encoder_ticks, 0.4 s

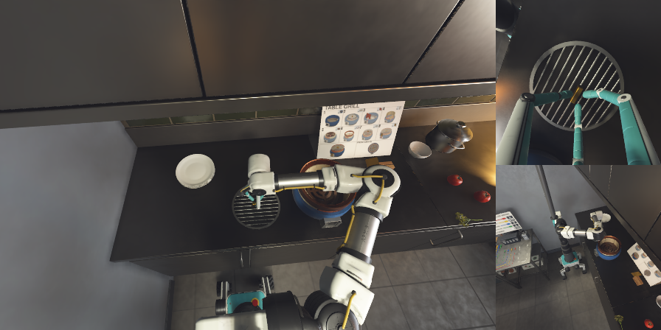R joints 107 40 -105 125 96 -79 84, 485 -90 943, 0 0 -100, 100 -2 0, 24, tips 0 -20 198, 15 9 197, -15 9 198. Torso joints 339. Base. Head -6 56. Camera 87 -14 1853, 55 -5 -83, -10 -100 0
3265,2498,856,3467,3140,1147,3009,24,0,-20,198,15,9,197,-15,9,198,339,0,0,2048,1983,2687

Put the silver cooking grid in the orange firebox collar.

3247,2497,837,3468,3109,1166,3014,38,0,-25,200,22,12,199,-22,13,200,339,0,0,2048,1984,2686
